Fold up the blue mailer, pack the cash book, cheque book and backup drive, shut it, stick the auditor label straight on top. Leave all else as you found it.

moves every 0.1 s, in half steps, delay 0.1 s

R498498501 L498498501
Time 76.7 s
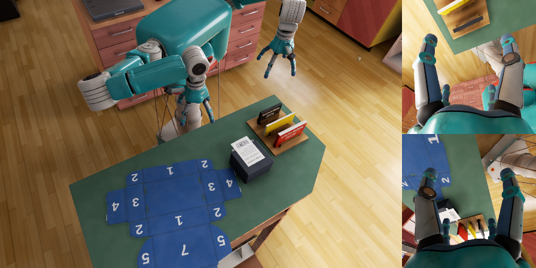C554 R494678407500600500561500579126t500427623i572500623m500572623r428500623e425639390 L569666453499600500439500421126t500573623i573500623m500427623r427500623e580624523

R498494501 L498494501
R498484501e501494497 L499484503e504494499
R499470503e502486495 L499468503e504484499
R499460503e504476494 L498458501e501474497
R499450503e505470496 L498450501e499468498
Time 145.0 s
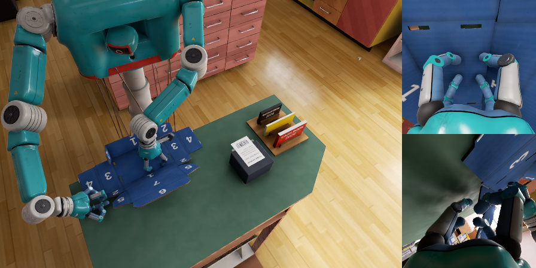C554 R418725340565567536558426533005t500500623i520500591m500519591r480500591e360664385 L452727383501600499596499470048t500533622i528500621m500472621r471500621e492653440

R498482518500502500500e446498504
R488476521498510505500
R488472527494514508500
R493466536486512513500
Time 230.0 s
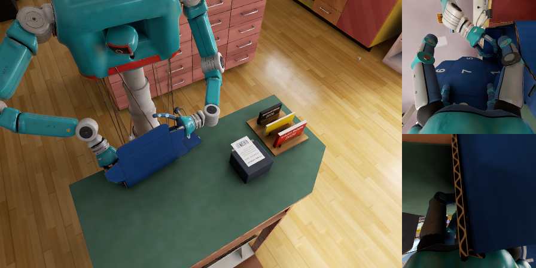C554 R428723364546578457584447495023t500479624i516500621m500515621r481500622e335656386 L463702398413492451461572557126t500569624i572500623m500428623r430500625e513701495

R498526482494476489500i498498499m500501500r505498498 Lt500504499r481500489
R499528479494478489500m500498499r506500498 Lt500504499r480500489
hold
Rt500504498i495500498
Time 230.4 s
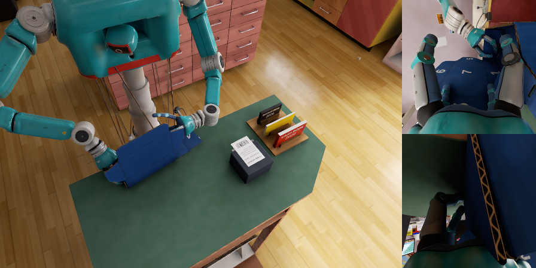C554 R428723363552577462584445503020t500482622i518500622m500516621r482500621e334653385 L462702398413492451461573557126t500572623i572500623m500428623r430500624e513700495

Rt500503499 Lr480500489
hold
R501528491
R502534493 Lr479500488
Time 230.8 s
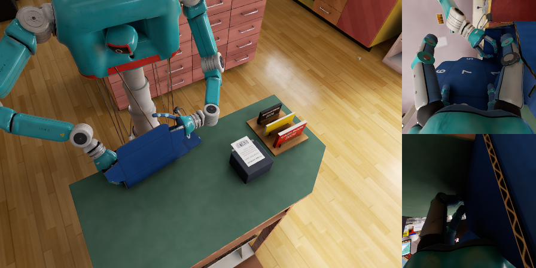C554 R428724363553576464583444504018t500484621i516500621m500516621r484500621e333653385 L462702398413492451461573557126t500573623i572500623m500428623r429500624e513701495

R502536493
hold
Lt500500499
Lr479500488
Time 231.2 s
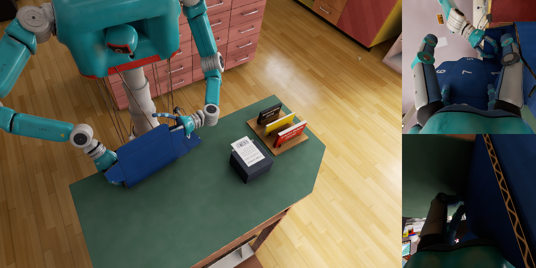C554 R428724363553577464583444504017t500485621i516500621m500516621r483500621e334652385 L462702398413492451461573557126t500573623i572500623m500428623r429500624e512701495

hold
R504536492491504499500e504536511
R504536492486508503500 Lr479500488
R504536492486508503500
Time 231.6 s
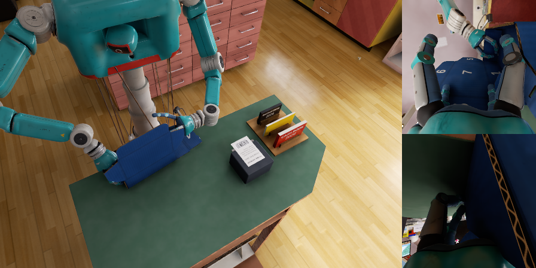C554 R428724363552577464584446504017t500485621i516500621m500516621r484500621e335652385 L462701398413492451461573557126t500571623i572500623m500428623r428500623e513701495

hold
Lt500502500
R504536494489508498500
hold
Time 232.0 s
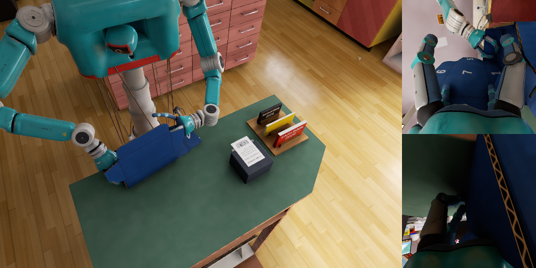C554 R427724363550578462585447504017t500486621i516500621m500516621r485500621e335652384 L462701398413492451461573556126t500572623i572500623m500428623r428500623e513701495

hold
R504538494486512503500
R504538494484516508500 Lt500499500
R507538495485516505500
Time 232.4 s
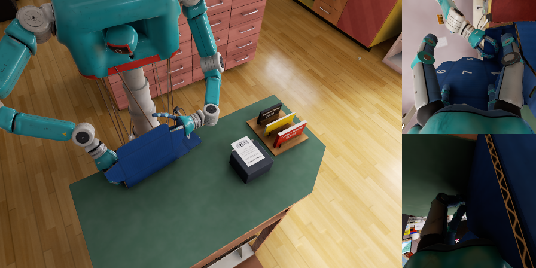C554 R427724362549578461586448504016t500486621i517500621m500516621r485500621e335653385 L462701398413492451461573556126t500574623i572500623m500428623r428500623e512701495

Rt500501500i494500499m500496499r502500500
Ri494500498r502500499
Rt500501500m500495498
Lr480500488
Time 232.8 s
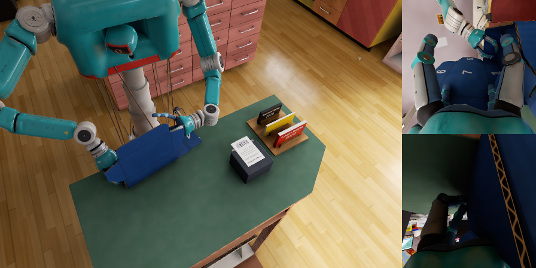C554 R427724362547578459587450505015t500488621i518500622m500517622r488500620e336653385 L462701398413492451461573556126t500572623i572500623m500428623r428500623e512701495

hold
R504502494500500500500 L504502494500500500500
hold
Rm500497499
Ri497500499 Lr485500490
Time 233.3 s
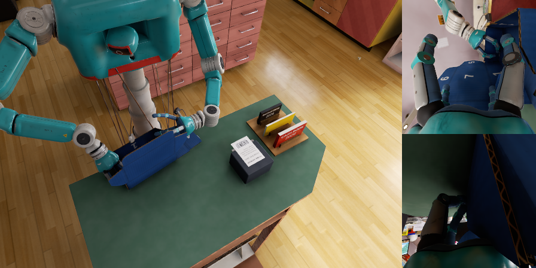C554 R428724361548580462587450505014t500487621i516500621m500515621r487500620e336651384 L462701397413491451462575554126t500573623i572500623m500428623r424500621e512701495

Lr486500491
R500508500494506500500 L504512501507500502500r488500493
R501526502487512500500i496500498 L503524501514500504500r489500494
R501542504483518500500i495500498 L501532504518498504500r490500494
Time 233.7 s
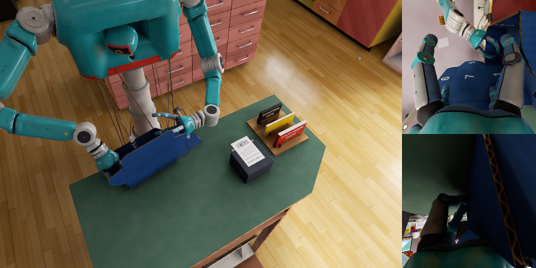C554 R427724361547579459587451504015t500487621i517500622m500516621r487500620e336652384 L462700397413491451461574555126t500573623i572500623m500428623r423500621e512701495

R502546506487516498500m500496498 L499534504518500502500r489500494
R502502495500500500500 L502500495500500500500r487500493
R502502495
hold
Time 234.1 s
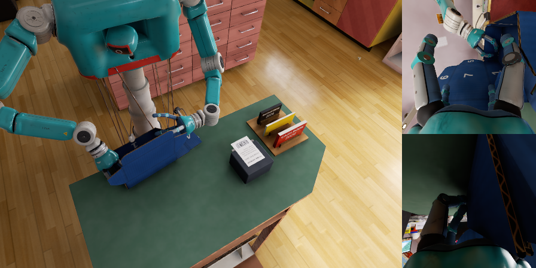C554 R427723360546580462587452503015t500487621i517500622m500516621r487500620e336652384 L463701397414492450461575554126t500572623i572500623m500428623r424500621e513701496

R499500503i497500498 Lr491500495
Ri497500499 Lr493500496
R501502497493502498500m500498499 Lr495500497
R500502500t500504498i494500497m500495498r505500498 Lr496500498
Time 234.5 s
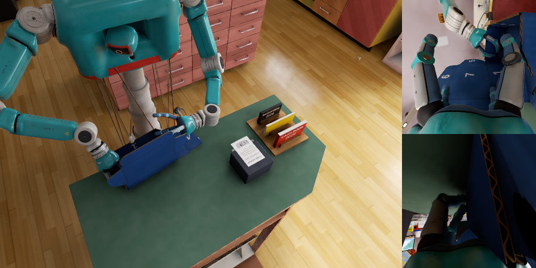C554 R427723361545579458587451503015t500487621i516500622m500515621r487500620e336653384 L463700397414491450460574555126t500573623i572500623m500428623r422500620e512701495

R498500505494508500500t500510495i485500492m500486493r513500493 L498502501504500501500r497500499
R493500511492514501500t500515491i478500486m500479487r520500487 L496500501506500500500r498500499
R492500513492516501500t500513492 L492500503508502499500r499500500
R492498513492516501500m499480487 L491502503508502499500r500500501
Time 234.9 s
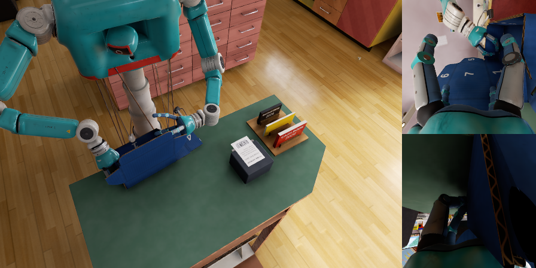C554 R426723362542579455588453499010t500490620i515500621m500514621r488500620e336654385 L463700397414492450461573556126t500573623i572500623m500428623r422500621e513701495

R494498513490516501500m499480487 L492504503508502499500r501500501
R493498511491516503500t500511493 L492504503508502499500r502500500
R493498511491518503500r520500487 L491504503509502501500r502500500
R495498510491516503500 L491504503509502501500
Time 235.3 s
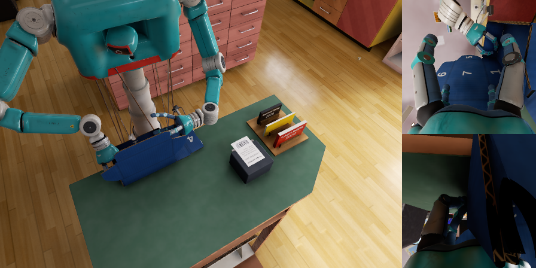C554 R424723365535579450589454491010t500490620i515500621m500514620r488500620e336657386 L461700397413495450462570560126t500573623i572500623m500428623r427500623e514700495

R498498505492510501500 L494504502506502500500
R501498502494506500500
hold
Rm499480487r520500486 Lr495500498
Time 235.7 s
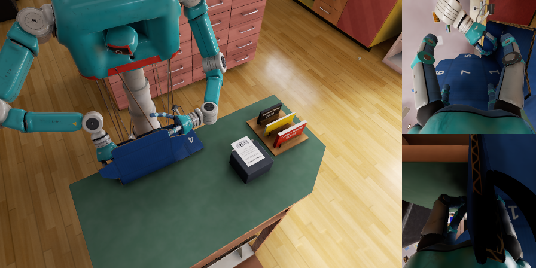C554 R423723366532578447588455487010t500490620i514500621m500514620r488500620e337659386 L460700397413497451463569562126t500573623i572500623m500428623r430500624e514700495

R502500499m499480487 L499506503
R499504504491506499500m499480487 L503512501503504501500
R498508507487508498500m498480487 L504520501500504500500r494500497
R498516507486506496500i480499487m498480487 L504524499502502499500
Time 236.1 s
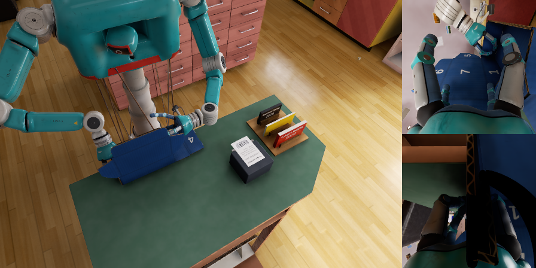C554 R423723366530577444588455485010t500490620i514500621m500514621r488500620e338660387 L461701397412496452464570562126t500573623i572500623m500428623r433500625e514700494

R498522507485500494500i480499488m498480488r520499485 L502524499r488500495
R498526505487496492500t500512492i479500487m500480487r519500488 L501522502r485500494
R498528505487494492500 Lr484500493
R495526504 Lr482500492
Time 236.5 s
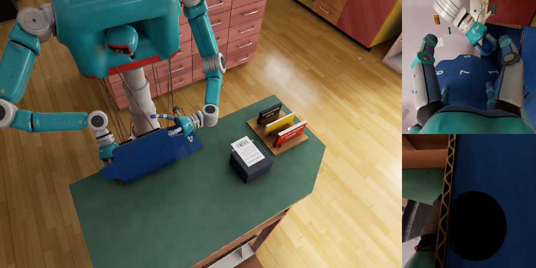C554 R424724367529573438587453485011t500489620i513500620m500513621r488500620e339664388 L461702397412496453464570562126t500570624i572500623m500428623r436500626e514700494

R495526504 Lt500503499r481500492
Lt500504498r479500491
Lr478500490
R495528504 Lt500504498r478500489
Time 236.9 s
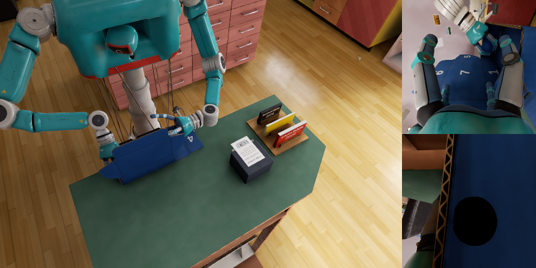C554 R424724367529572436587452486011t500489620i513500620m500513621r488500620e339665389 L461702397412496453464570562126t500570624i572500623m500428623r434500626e514700494

R495532504495492493500 Lt500505498r477500488
R495534504493492492500 Lr476500488
Lt500505498r476500487
Lr475500486
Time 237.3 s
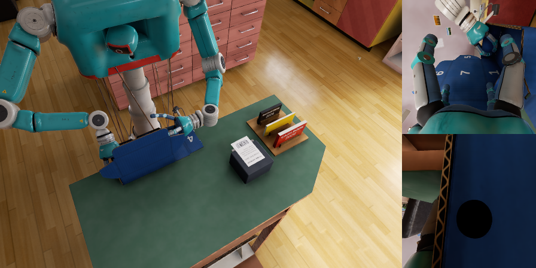C554 R424724367529571435586451486011t500488620i513500620m500513621r488500620e339666389 L460702397412496453464570561126t500572623i572500623m500428623r433500625e514700493

R494534502 Lr475500486
Lr474500486
Lr473500485
Lt500502499
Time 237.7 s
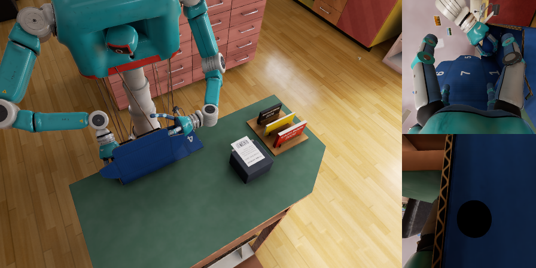C554 R424724367529571435586452486011t500488620i513500620m500513621r488500620e339666389 L460701398412496453464571561126t500574622i572500623m500428623r432500625e514700493

Lr473500484
Lt500501500
R494534502494492496500t500511494i484500490m500483489r516500490 Lt500501500r473500483
R495534504492496496500t500509495i486500492m500486491r513500491e495514510 Lt500499500r473500483
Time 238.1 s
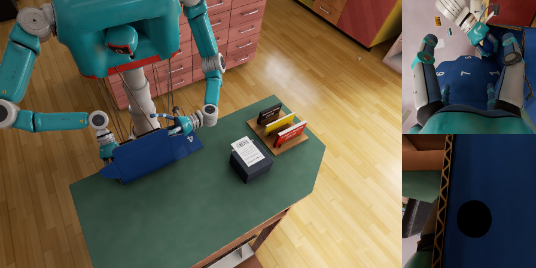C554 R424724367529571435586452486011t500488620i513500620m500513621r488500620e339666389 L460701398412495454464571561126t500575622i572500623m500428623r431500625e513700493

R495536504493498498500t500507496i488500494m500488493r512500493e498518511 Lr472500482
R495536504493498498500t500507497i489500495m500489494r510500494 Lt500499500r471500482
R494536502494500500500t500506497i490500495m500490494
R496536501494502500500i491500496m500491495r509500495 Lr470500481
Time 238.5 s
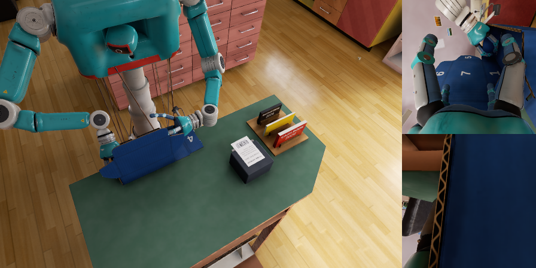C554 R424724367528570434587452486011t500488621i512500620m500513620r487500620e340666389 L460701398412495454464571561126t500573623i572500623m500428623r431500624e513700493

Rt500506497i492500496
Rm500492496r508500496 Lt500499500r470500481
Rt500505498 Lr469500480
Ri493500497
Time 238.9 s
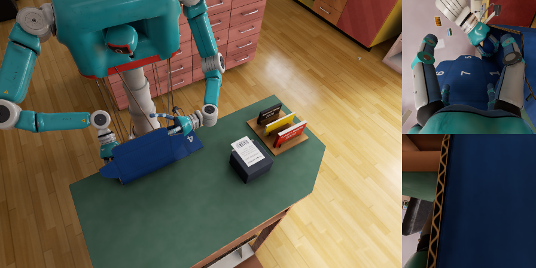C554 R424724367527569433587452486012t500487621i512500620m500513620r487500620e341666389 L460701398412495454464571561126t500572623i572500623m500428623r430500624e513700493

hold
L511522494508498499500
R494530500498498501500t500503499i496500499m500496498r504500498 Lt500491500i491500500m500509500r498500496
R496520499503496503500t500501500i499500500m500499500r501500500 Lt500487500i487500500m500513500r508500498
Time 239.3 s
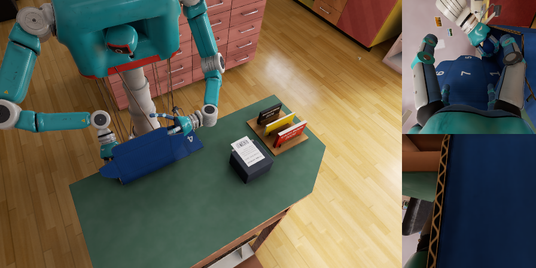C554 R424724367527570434587453486012t500487621i512500620m500513620r486500620e341666389 L460701398411495454464571561126t500571623i572500623m500428623r430500624e513700493

R495508498508496504500t500499500i501500500m500502500r499500500 Lt500489500i488500500m500512500r509500499
R497498497510496503500t500497500i503500500m500503500r498500500 Lt500494499i488500500m500511500r508500499
R497488497512496504500t500496500i504500500m500504500r497500500 L502510499t500498499i488500500m500512500r510500499
R495482498515496507500t500491500i510500501m500509501r491500500 L500500500t500498499i489500500m500511500r509500499
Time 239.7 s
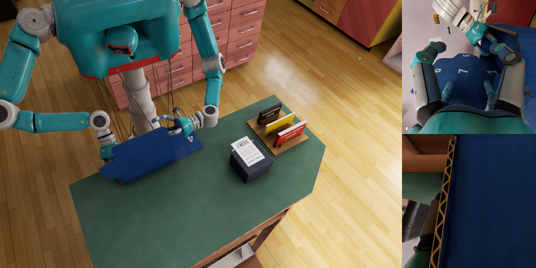C554 R423725367526576440589457483017t500484622i515500620m500515620r484500621e341664388 L461703397412497453464569563096t500553624i556500623m500444623r445500624e514700494

R497480499520498508500t500481501i522500502m500518502r481500501 L498490501t500498500i495500500m500504500r504500500
R499484503523498511500t500475501i532500501m500526502r475500502 L497480499t500495500i497500500m500503500r503500500
R498488505524498513500t500473501i531500502m500530502r471500502 L503470501t500497500i489500499m500511499r512500499
R498492505526500514500t500473501i529500501m500530501r471500501 L511464507t500484498i469500493m500531493r531500493
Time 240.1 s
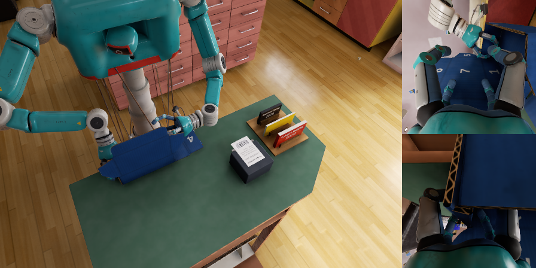C554 R423722368520586453592467479060t500462623i539500623m500536623r464500623e342659385 L460700397412497453464569563084t500549623i548500623m500452623r453500623e514699494

R498492505527500516500t500478501i524500501m500527500r473500500 L514468510499498498500t500498500i501500500m500499500r498500500
R498494507527500518500t500485500i519500499m500519499 L512482511501496496500m500490501
R498496507527502518500t500490499i510500499m500514498e530480488 L508494512502494493500
R501496508527502516500i502500499m500507498 L505498513504494492500e521494518
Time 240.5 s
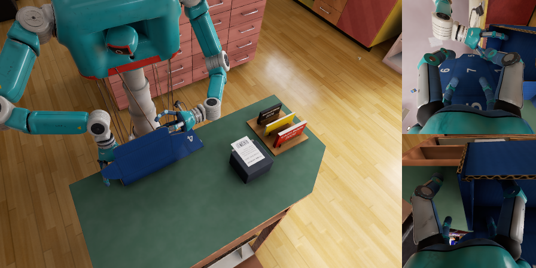C554 R422721369509595472595483473116t500435624i567500624m500565624r434500624e345654382 L463695398413499451464569562075t500545623i542500623m500458623r458500623e518698495

R501496508522500514500m500504499 L505498513504494492500e523494517
R501498508517500513500t500500499m500499500 L504498511502494493500r499500500
R498498507515500512500t500501500 L504498511502494493500
R498498507513500508500 L506498513502494493500
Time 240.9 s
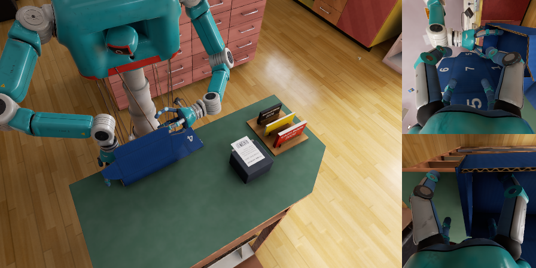C554 R422721371499599487596498471124t500432623i568500623m500570623r433500624e351652381 L464695401415505447465570562080t500547623i546500623m500454623r453500623e522697499

R500498506509500507500 L506498513502494493500
R498500507503500509500m500499500 L506498513503494490500
R498500507501500508500 L505496513503494490500
R499502504 L506496513502494493500
